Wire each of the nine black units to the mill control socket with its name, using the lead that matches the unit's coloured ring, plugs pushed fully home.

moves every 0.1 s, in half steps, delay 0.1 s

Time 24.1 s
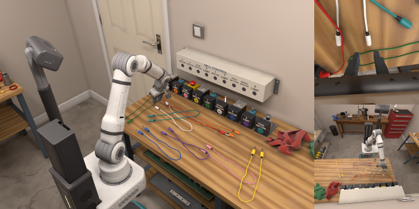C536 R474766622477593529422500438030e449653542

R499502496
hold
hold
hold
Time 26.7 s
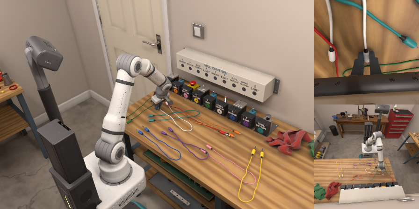C536 R474776619476593528424500435011e453657546

R493454457500492500500
R490466437500484500500
R489478425500480500500
R487490419500478500500
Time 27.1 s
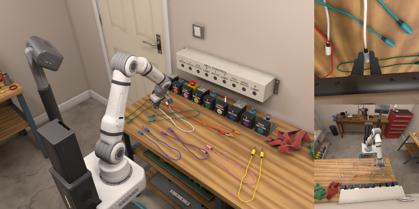C536 R473767609474593527430501429011e449651538

R488498418497476500500
R491500418497474500500
R499506418500470500500
R508514418500466500500
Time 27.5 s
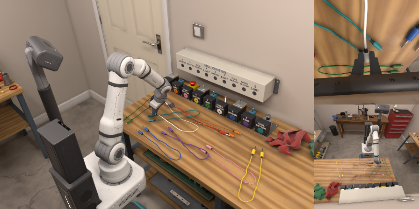C536 R470767592470593521444500417011e447647529

R512522423499464501500
R513530430497466500500
R511536454499478499500
R506536478500490500513
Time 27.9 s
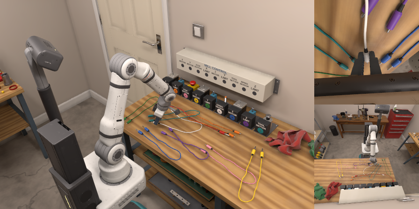C536 R473772576465593512466500406011e450647525

R503524492500496500500
hold
hold
R499500501
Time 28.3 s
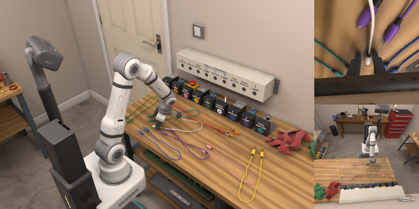C536 R474776574465593512469500405024e453648527

hold
hold
hold
hold
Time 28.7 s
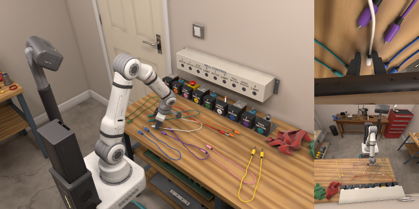C536 R473776574465593511469500405024e453648527

R500480500
R497460503500498500506
R488448519500484500500
R479450539500470500500
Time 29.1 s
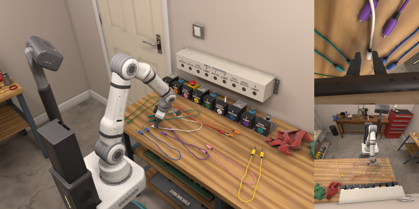C536 R473771575465593511470500405024e450647525

R473468556500462500500
R470490559500460500500
R476504550499466501500
R483506535501476501500
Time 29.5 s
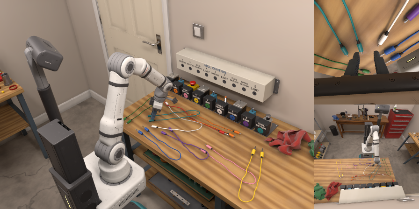C536 R467766586464593501498500400030e447647530

R492504515501488501500
hold
hold
hold
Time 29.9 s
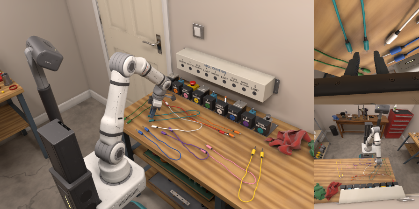C536 R466767590463593498506500400030e448649534

R499512499
R497526500
R497534500
R499536499
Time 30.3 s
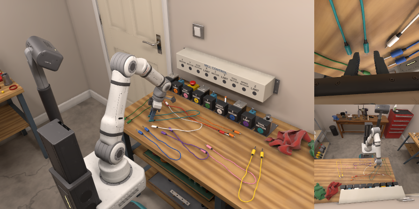C536 R466770590463593498505500400030e449650535

R499530499
R499524499
R500514500
R500504500
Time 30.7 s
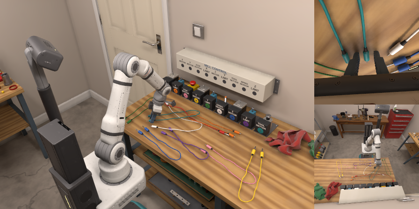C536 R465776589463593498505500400030e451652539

hold
R500498500500500500470
hold
R500500500
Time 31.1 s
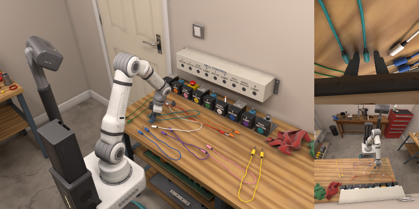C536 R465776589463593498505500400026e451653539

hold
hold
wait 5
R499500501
hold
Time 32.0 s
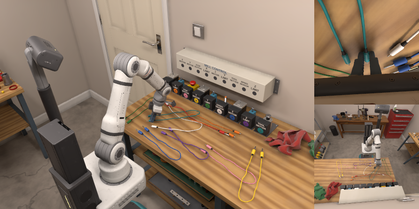C536 R465776589463593498505500400011e451653539

hold
hold
R501478499500502500500
R506454500500504500500
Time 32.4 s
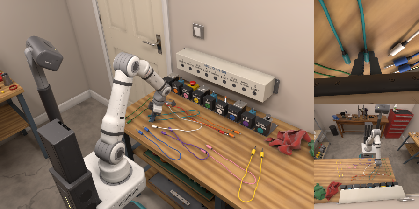C536 R465776589463593498505500400011e451653539

R521438499501516499500
R541436500500528500500
R559448499500540500500
R569464501500546500500
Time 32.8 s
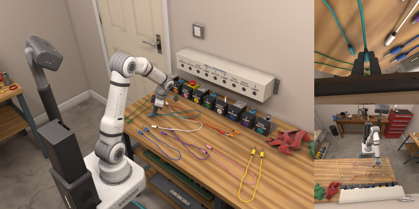C536 R472763589463593504490500400011e449649532

R574472499499548501500
R574474499500550500500
R574474499500550500500
R574474499500550500500
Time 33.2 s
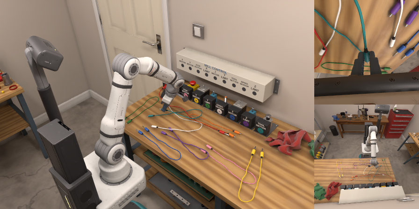C536 R487757589467593517455500411011e452648527

R575474501500548500500
R575474501500548500500
R576472499500550500500
R575474498500550500500
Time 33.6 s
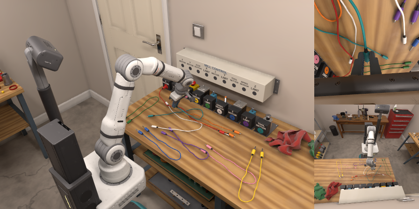C536 R503752589474593528426500433011e455648524

R575474498500550500500
R575474498500550500500
R578474498500548497500
R576474496500548497500
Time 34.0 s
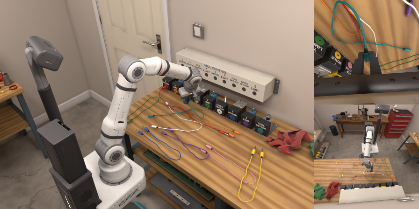C536 R520746589486592535406499465011e458649522

R576472496500550500500
R576472496500550500500
R578474495500550500500
R578474495500550500500
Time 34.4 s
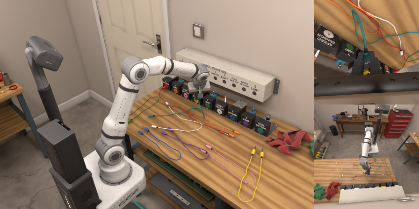C536 R536740588500592538400500501011e462650521

R578474495499550499500
R577472494500550497500
R575474492501550499500
R575472492500550500500
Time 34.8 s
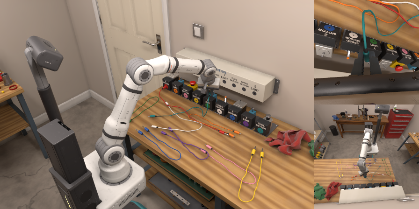C536 R553734587514592536407500537011e466652522

R577474494500548500500
R576476496499546499500
R571488508499538499500
R560500520500526500500
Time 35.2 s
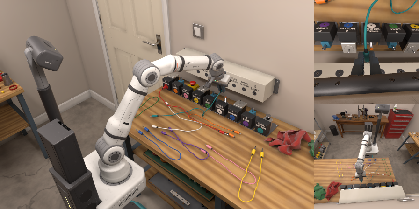C536 R570729586526592529425500566011e473657525

R546510525500512500500
R533512524
R515508516
R503502506501500499500
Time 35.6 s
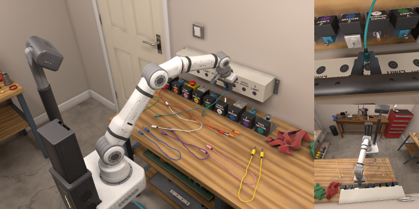C536 R579731591528593526431500572011e481665530

hold
R499498499
hold
R503500503
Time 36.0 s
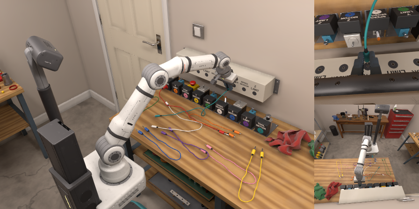C536 R579731591528592527431500572011e481665530

R507498507
R510500510
R511500512
R510500510
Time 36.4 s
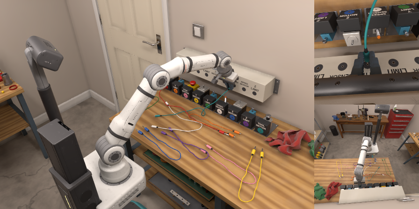C536 R580731592528592527431500572011e482667531

R511498509
R510500507
hold
hold
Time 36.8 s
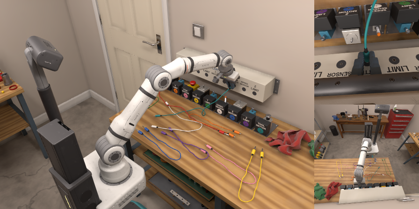C536 R582731594528592527431500572011e484669532

R501500501
hold
R503500503
R508502509
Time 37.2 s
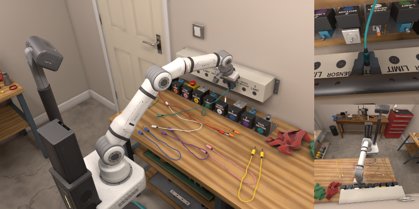C536 R582731594528592527431500572011e484669533

R515502513
R518502516
R519502518
hold
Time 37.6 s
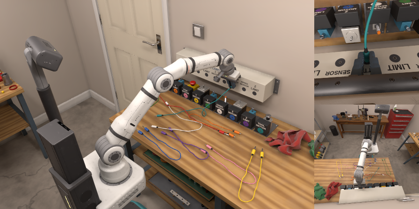C536 R583731595527593526431500572011e487672534

hold
hold
R510502510
R505502506
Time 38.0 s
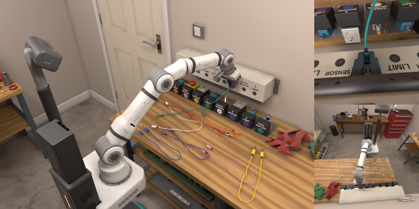C536 R583731595526593525431500572011e487673535

R501502501
R497500497
hold
R497500497
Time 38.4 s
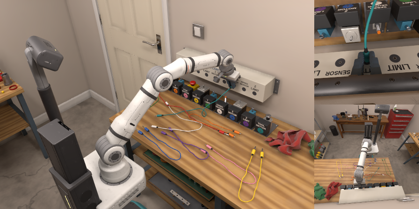C536 R583731595528592527431500572011e486671533

hold
hold
R497500497499500501519
hold
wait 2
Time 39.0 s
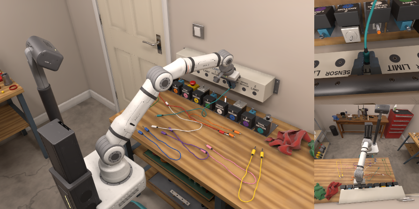C536 R583731595528592527431500572016e485670533

hold
hold
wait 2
R488480487
R472462474
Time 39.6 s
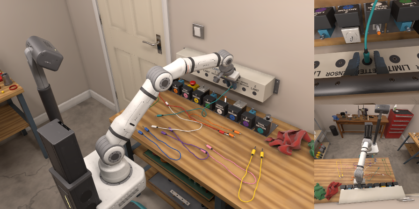C536 R583731595528592526431500572030e485670533

R450456453
R438468437500502500500
R438482423500516500500
R448496419500532500500
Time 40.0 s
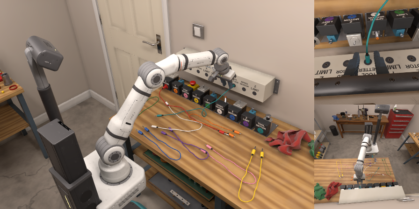C536 R574724586528592526431500573030e475659526

R478504430499550501500
R503504445499560501500
R515506452499564501500
R515506452499566501500
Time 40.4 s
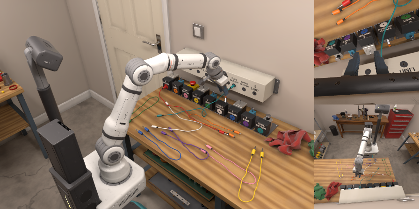C536 R568724571535592516459500591030e466652520

R514504451499566501500
R514504451500566500500
R513504452500566500500
R511504451500566500500
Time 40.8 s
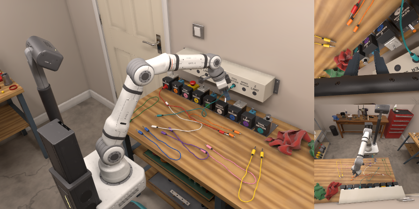C536 R571725561538593498506500600030e467652520

R511510451500566500500
R510520452500564500500
R508550459500558500500
R507582466500548500500
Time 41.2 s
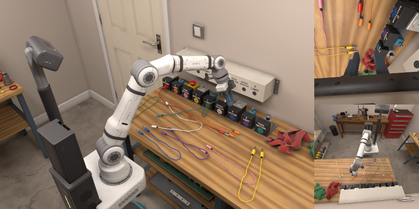C536 R573727550532593481552499586030e472655521

R503604480497530500500
R502610493499512499500
R500610500500502500500
R500602497
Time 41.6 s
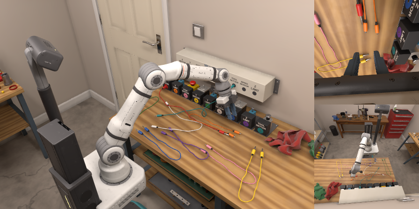C536 R574748546527593473571500571030e479661524

R499580499
R500554500
R499526501
R500508500
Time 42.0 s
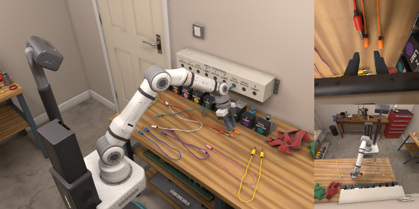C536 R574765545527593473570500571030e484666526

hold
hold
R504506496500504500492
R510514490500506500500
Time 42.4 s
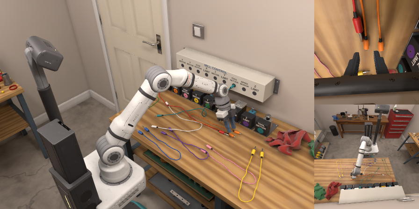C536 R574767545527593474571500571030e484666526

R513518488500506500500
R513518488500506500500
R509518492500506500500
R506522495
